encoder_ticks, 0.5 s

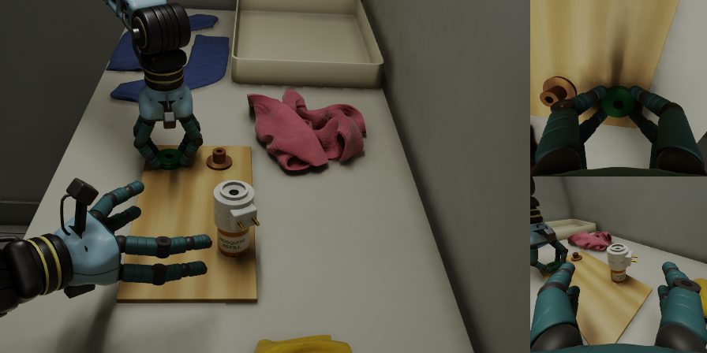R joints -17 8 -8 131 -130 46 -132, 460 -60 111, 71 67 -21, 69 -73 0, 112, tips 19 -66 131, 19 66 131, -19 66 131, -19 -66 131. L joints 76 59 -90 114 -102 82 -112, 425 223 25, 0 0 -100, -98 -20 0, 29, tips 19 22 132, 19 -23 132, -19 -23 131, -19 22 132. Torso joints 650. Camera 561 -605 587, 3 81 -59, 100 0 4
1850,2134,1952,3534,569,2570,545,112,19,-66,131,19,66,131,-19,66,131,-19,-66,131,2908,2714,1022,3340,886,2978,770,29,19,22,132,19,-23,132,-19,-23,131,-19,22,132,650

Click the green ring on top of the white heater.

1850,2135,1953,3533,570,2570,544,112,19,-65,132,19,66,131,-19,66,131,-19,-67,131,2944,2689,1050,3336,924,3026,783,4,18,-10,115,19,23,101,-19,23,101,-19,-23,101,650
